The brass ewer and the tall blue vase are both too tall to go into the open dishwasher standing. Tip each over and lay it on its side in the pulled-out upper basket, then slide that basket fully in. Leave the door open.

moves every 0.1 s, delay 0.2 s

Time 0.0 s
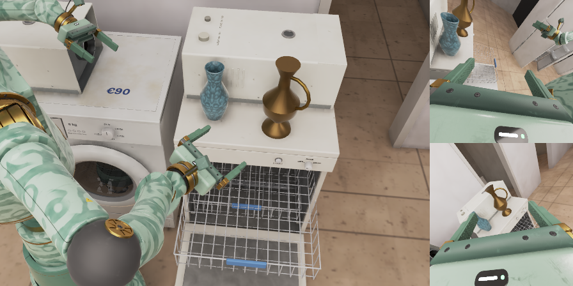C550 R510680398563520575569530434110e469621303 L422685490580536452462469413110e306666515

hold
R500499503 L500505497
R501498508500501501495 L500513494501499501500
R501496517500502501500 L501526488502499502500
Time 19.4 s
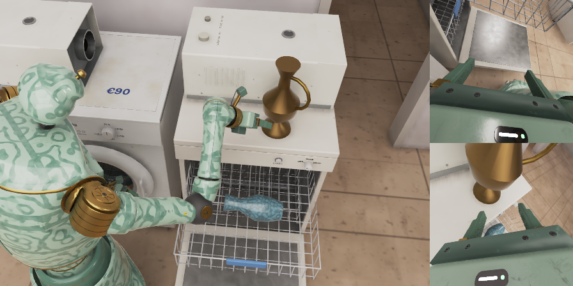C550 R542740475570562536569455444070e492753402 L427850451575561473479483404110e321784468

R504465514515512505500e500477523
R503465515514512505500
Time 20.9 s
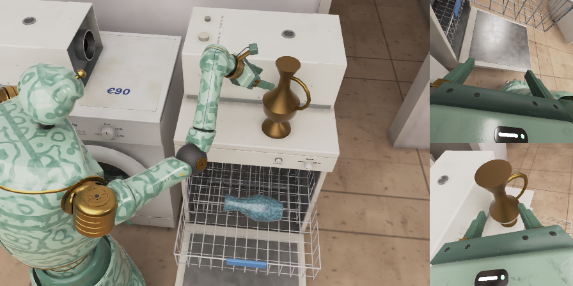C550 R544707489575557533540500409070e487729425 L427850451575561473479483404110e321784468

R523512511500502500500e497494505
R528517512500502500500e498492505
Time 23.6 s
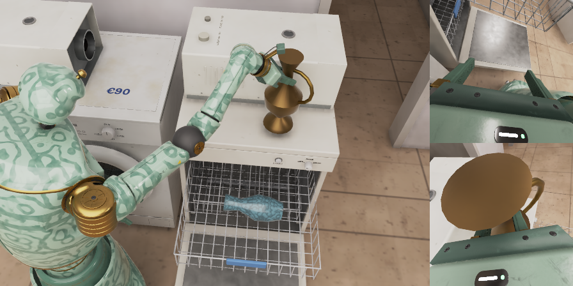C550 R565712497576558530537500407039e485715429 L427850451575561473479483404110e321784468

hold
hold
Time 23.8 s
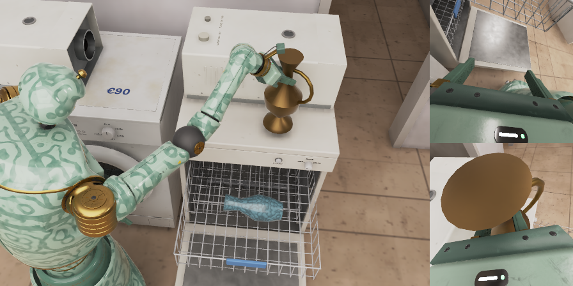C550 R565712497576558530537500407039e485715429 L427850451575561473479483404110e321784468

R498496495497498498500
R499496491494497498500
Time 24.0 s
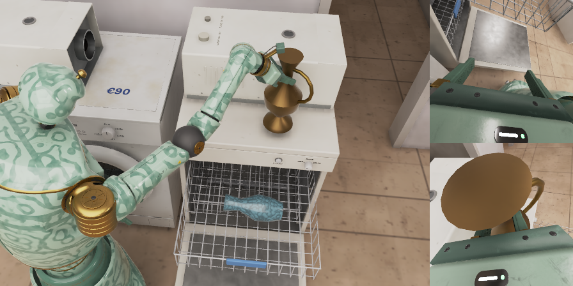C550 R565712497576558530537500407039e485714429 L427850451575561473479483404110e321784468

R501497485489496498500
R501497481485494497500
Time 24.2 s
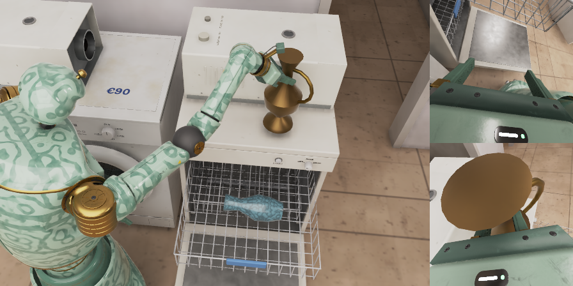C550 R565712497576558530538498407039e485715429 L427850451575561473479483404110e321784468

R501499478483493497500
R501501477483492498500
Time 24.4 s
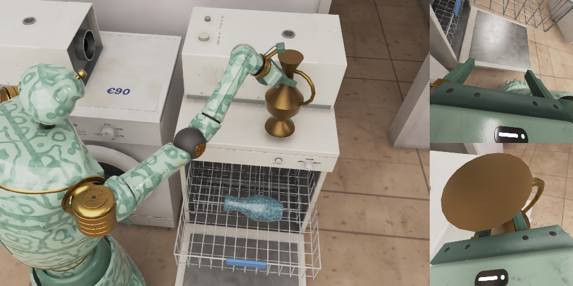C550 R565712493576560526541488410039e487716427 L427850451575561473479483404110e321784468

R501504477482492498500
R501506477481491498500e511509484
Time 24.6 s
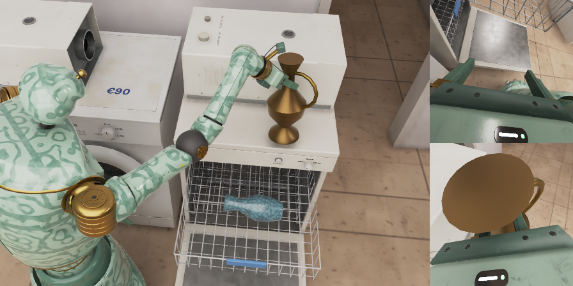C550 R566712490576561523544479413039e488717426 L427850451575561473479483404110e321784468

R501509477482491498500
R501512477482491498500
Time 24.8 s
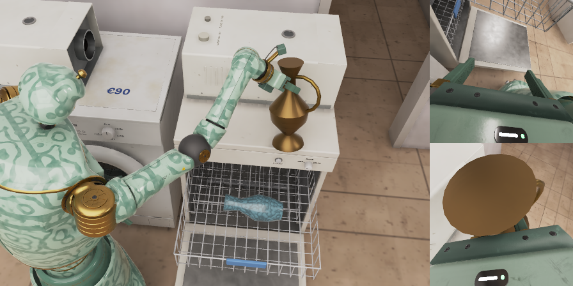C550 R566714485575563520549467419039e490719424 L427850451575561473479483404110e321784468

R501516478482491499500
R500519478481490499500
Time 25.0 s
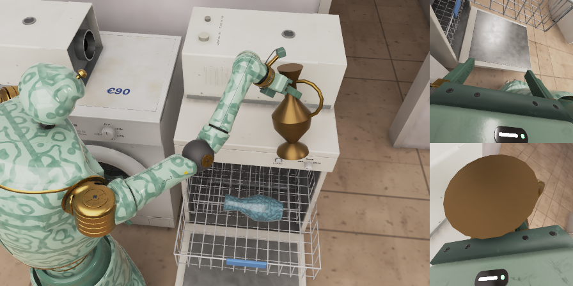C550 R567716481575564517553457427039e493721421 L427850451575561473479483404110e321784468

R499522477481489499500
R499526476482489499500
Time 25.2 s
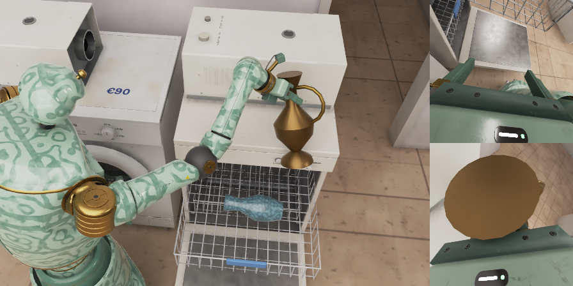C550 R567720476574566513557448437039e495724417 L427851451575561473479483404110e321784468

R499529476482490499500e508522475
R497533476481490499500e507522474
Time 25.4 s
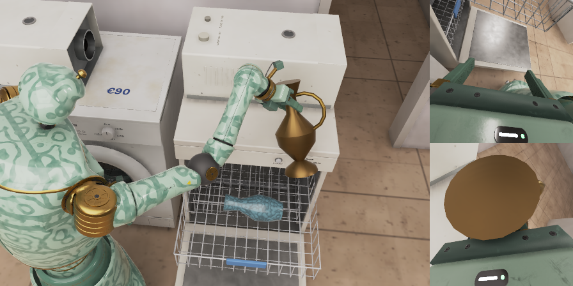C550 R567726472574567510561440449039e496728413 L427851451575561473479483404110e321784468

R496535475481489499500e505524472
R493539475482488499500
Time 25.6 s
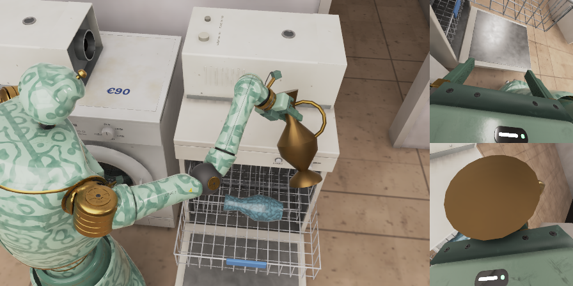C550 R568732467573568508565435461039e498734408 L427851451575561473479483404110e321784468

R491541475482488499500e496532474
R489544474481489500500
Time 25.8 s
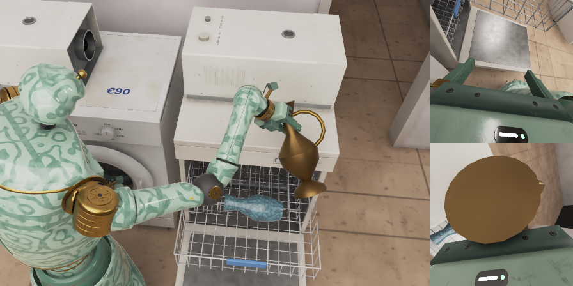C550 R567741462573568505567430475039e499739402 L427851451575561473479483404110e321784468

R486544474482488500500
R484544474483488499500
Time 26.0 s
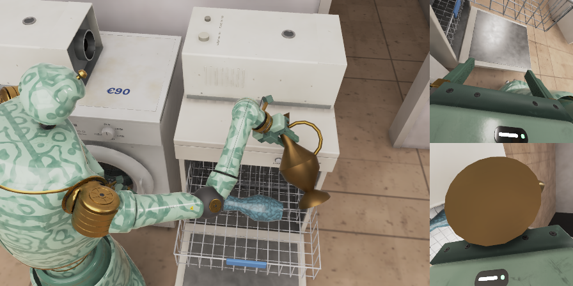C550 R566750457573568504568428489039e498746396 L427850451575561473479483404110e321784468

R481543475483488500500
R480539478483488500500
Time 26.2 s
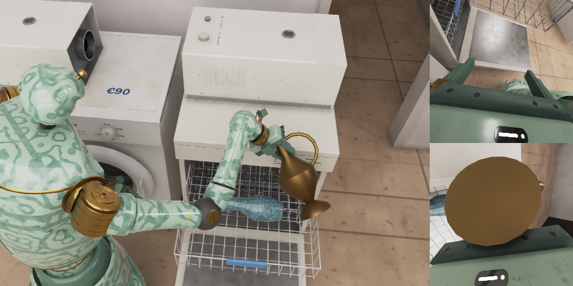C550 R563760452572569503569428504039e497752390 L427851451575561473479483404110e321784468

R478537480483487500500
R477535481483486500500
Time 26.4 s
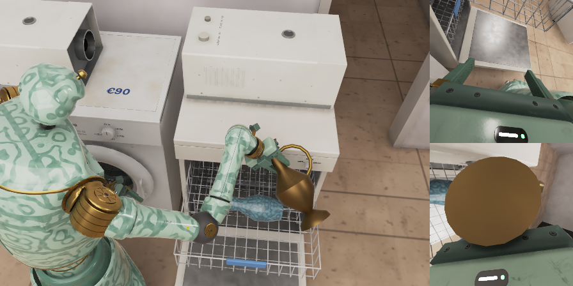C550 R560770447571570502569429518039e495758383 L427850451575561473479483404110e321784468

R476533482483487501500e494506475
R475532484483487501500e495504478
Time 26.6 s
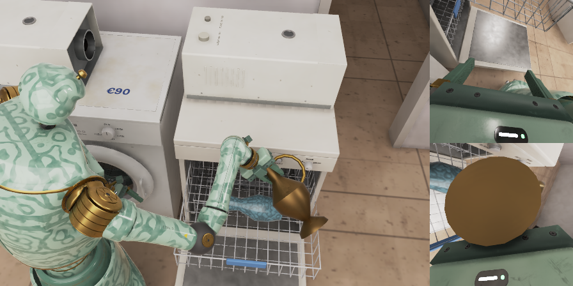C550 R555779443570571502567433532039e493762377 L427850451575561473479483404110e321784468

R475531484484487501500e494504480
R475531485484487502500e494505482
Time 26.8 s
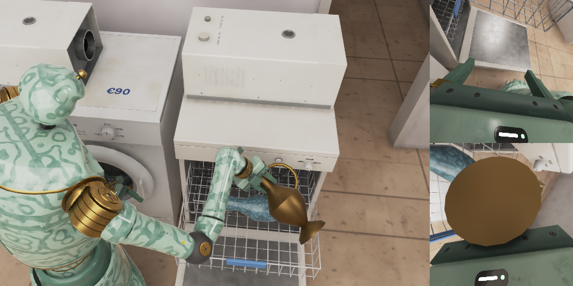C550 R550787439569572502564438546039e491764371 L427850451575561473479483404110e321784468

R475529485484487502500e495504484
R474528486484486501500e495503486
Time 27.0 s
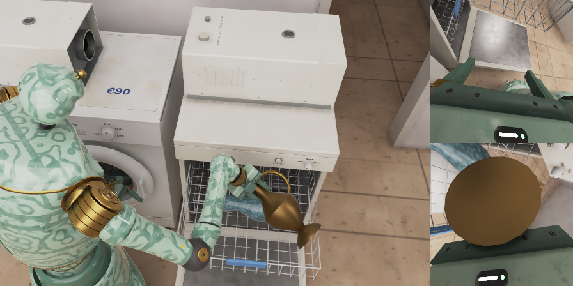C550 R545795436567574501560445558039e489765366 L427851451575561473479483404110e321784468

R474526486485486501500e495502487
R474526486485486501500e495502489
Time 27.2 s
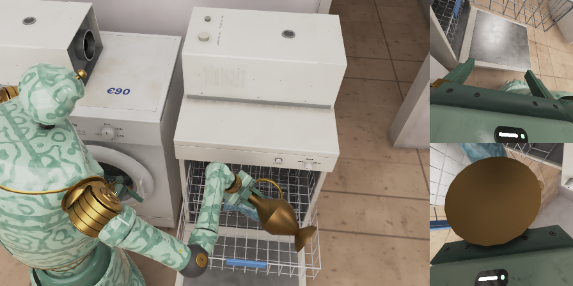C550 R540802433565576500555453570039e488766362 L427851451575561473479483404110e321784468

R475526486485487501500e495502491
R476525487485487501500e496502494
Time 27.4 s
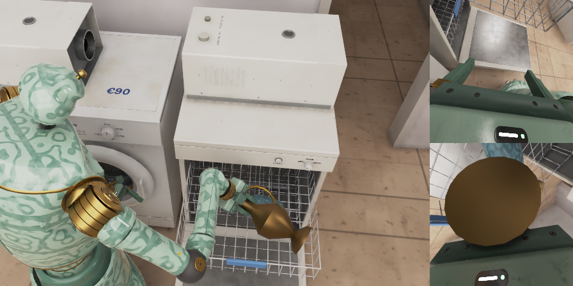C550 R535808430563578500548462579039e487767359 L427850451575561473479483404110e321784468

R477524488485486501500e496502495
R477523488485486501500e496502496
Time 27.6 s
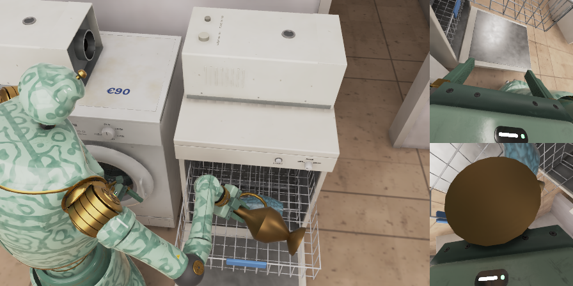C550 R529815428561579498540471587039e485767356 L427850451575561473479483404110e321784468

R479522488486487501500e496503497
R481522489488488500500e496504499
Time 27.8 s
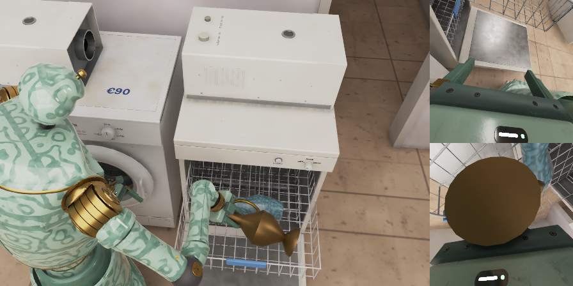C550 R524821425559581497530481593039e484768355 L427851451575561473479483404110e321784468

R487521493491492499500e495506501
R493519496495496498500e493507504
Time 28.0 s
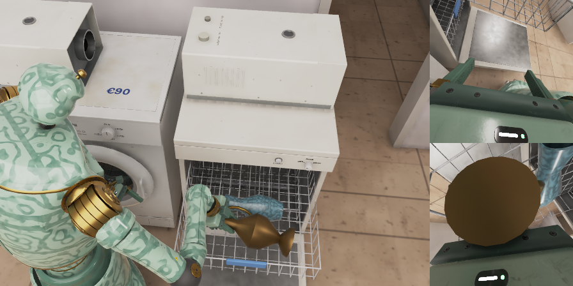C550 R520826423557582495521491597039e483768354 L427850451575561473479483404110e321784468

R496519498e492508505
R498518498e492508505
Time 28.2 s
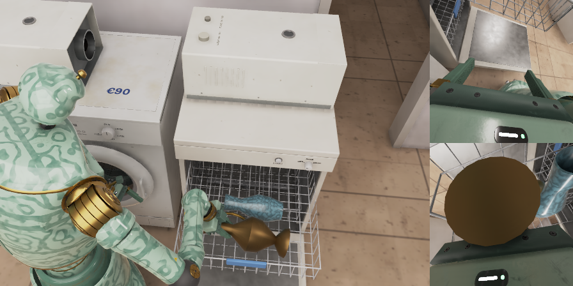C550 R517832421556583494514498599039e482770354 L427850451575561473479483404110e321784468

R500513500e494507505
R499509500e496505504
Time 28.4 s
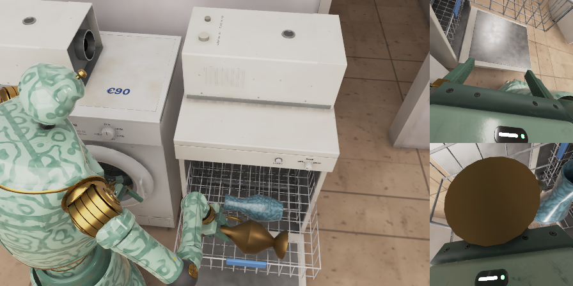C550 R516837421555583493512500599039e481771354 L427850451575561473479483404110e321784468

R499504499e499502502
hold
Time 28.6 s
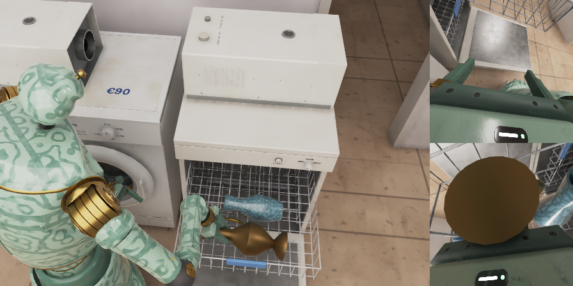C550 R516840421558581493513500599039e479773355 L427850451575561473479483404110e321784468

R499500499
hold
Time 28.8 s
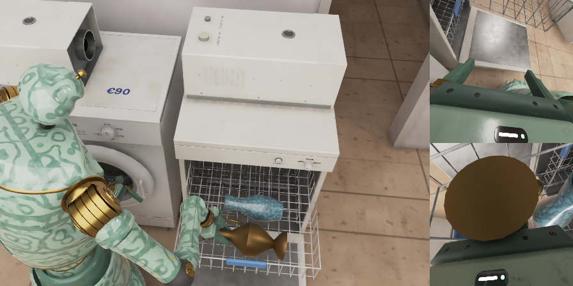C550 R516841421558581493513499599039e479773356 L427850451575561473479483404110e321784468

R499502499499500500531
R499501500
R499500500
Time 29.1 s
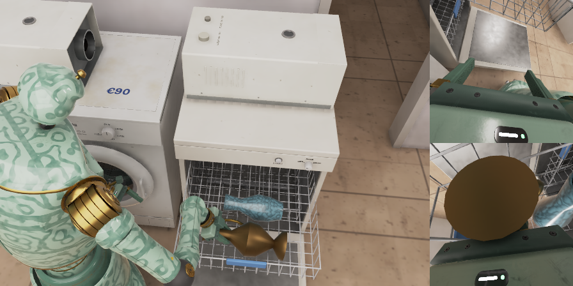C550 R516841421558581493513499599039e479773356 L427850451575561473479483404110e321784468

hold
hold
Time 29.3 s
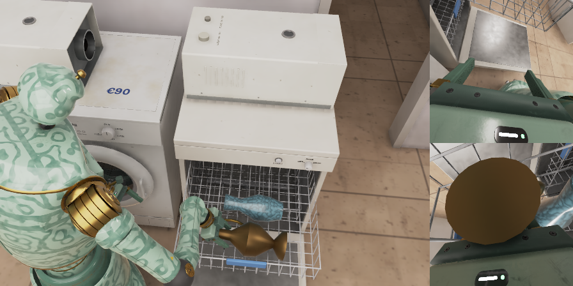C550 R516842421558581493513500599070e479773356 L427850451575561473479483404110e321784468

hold
R500499500
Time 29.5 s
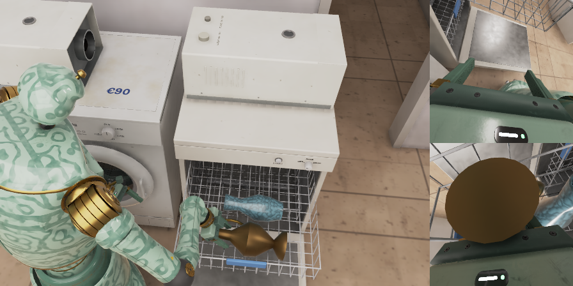C550 R516841421558581493513500599070e479773356 L427850451575561473479483404110e321784468

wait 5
R501500500
R501501500
hold
hold
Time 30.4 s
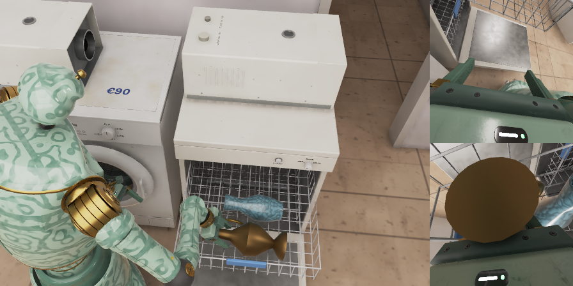C550 R516841421558581492513500599070e479773356 L427850451575561473479483404110e321784468

hold
R496494501
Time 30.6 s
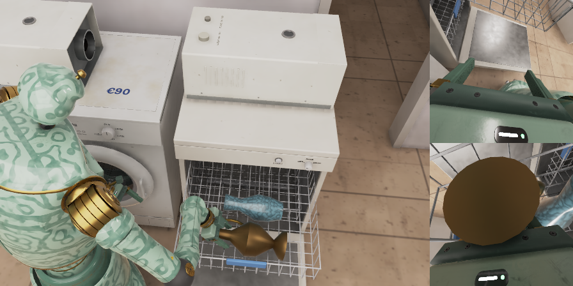C550 R517842421558581492513500599070e479773356 L427850451575561473479483404110e321784468

R492489501
R487481502
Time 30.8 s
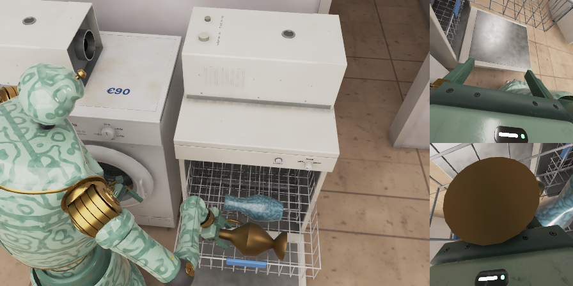C550 R516842421558581492513500599070e479773356 L427850451575561473479483404110e321784468

R483475502
R484473500501499499500
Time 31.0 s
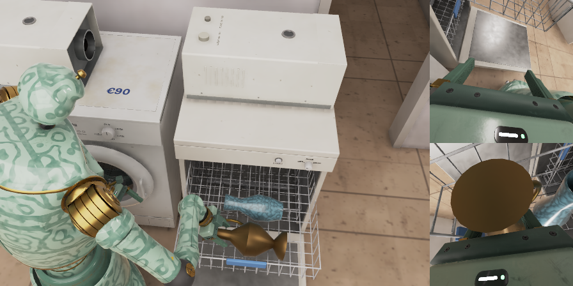C550 R514839421558581493513500599070e479773356 L427850451575561473479483404110e321784468

R490476495502498497500
R501482486504495493500
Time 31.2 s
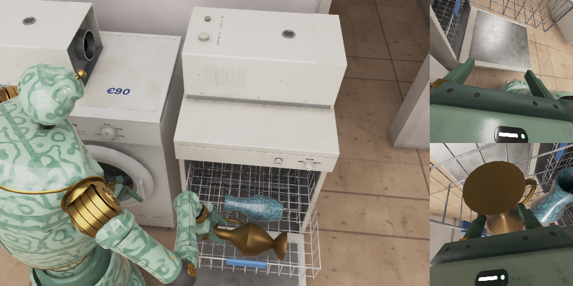C550 R510833421558581493512500599070e480772355 L427850451575561473479483404110e321784468

R511488479506493489495
R515491477507490488500
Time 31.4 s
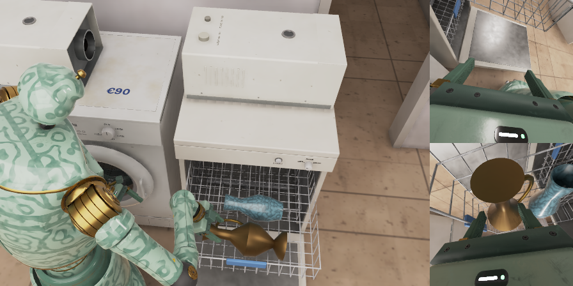C550 R509828420561579496510497599070e481770352 L427850451575561473479483404110e321784468

R514490477508488488491
R509489480509486489500
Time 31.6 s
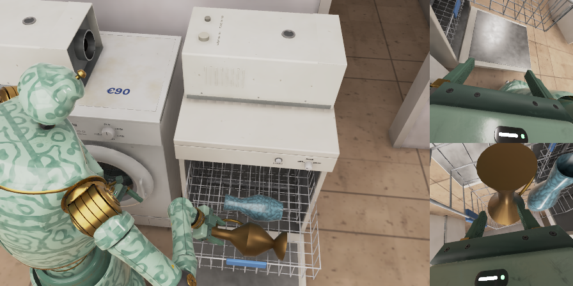C550 R512826415567574504504492600065e481767345 L427850451575561473479483404110e321784468

R505488483509485490492
R501487486508484493500
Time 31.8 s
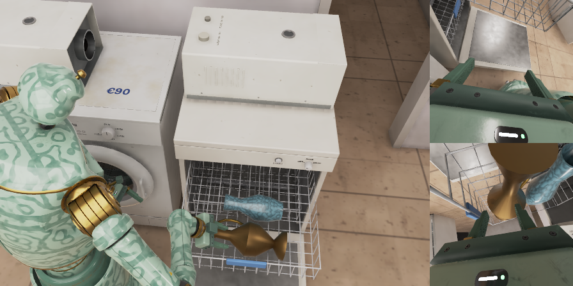C550 R515824410572568514494485599057e480763337 L427850451575561473479483404110e321784468

R497487488508484495491
R493489490507483496500
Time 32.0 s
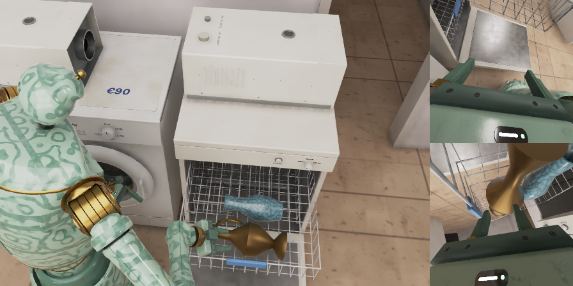C550 R515822407574562527482480596049e480757329 L427850451575561473479483404110e321784468

R490491491506482497490
R488493490505481500500
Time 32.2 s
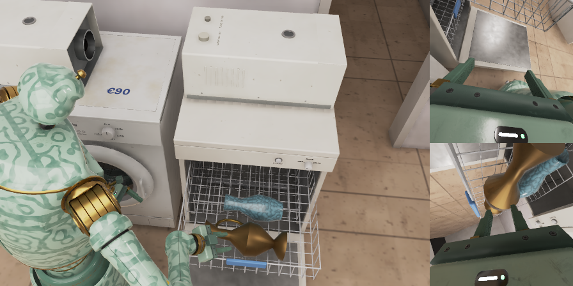C550 R514819405572558538471475592040e480750323 L427850451575561473479483404110e321784468

R486495489504481501487
R486500486502481502500
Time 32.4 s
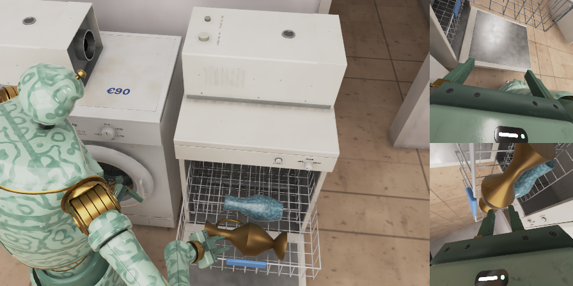C550 R512818403567555550458472586030e480744319 L427850451575561473479483404110e321784468

R488504483500481503490
R495510477498482503500
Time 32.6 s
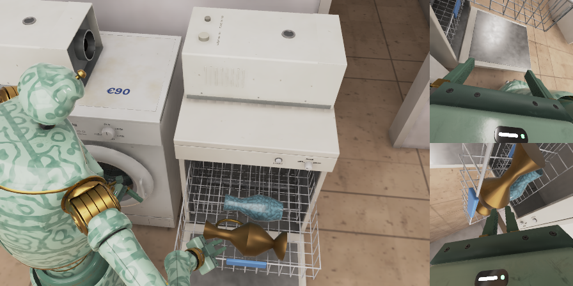C550 R509817400559554560447469579017e481737316 L427850451575561473479483404110e321784468

R503515471496484502495
R515520467494486500500
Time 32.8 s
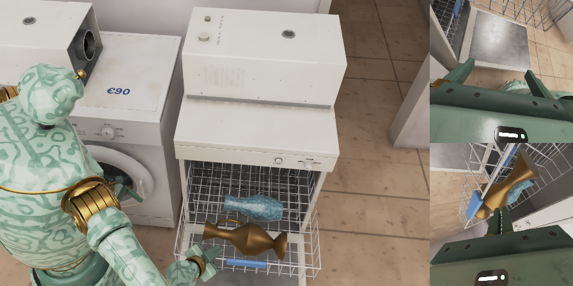C550 R507818396549556567437469571004e481731315 L427850451575561473479483404110e321784468

R526522467495489497500
R535522474497491495500
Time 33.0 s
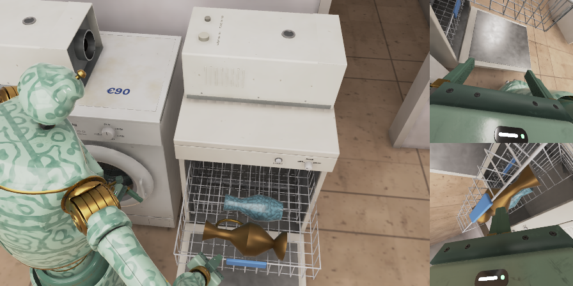C550 R508822390540558571430470565000e482728314 L427850451575561473479483404110e321784468

R538520482499493494500
R532515490500496495500
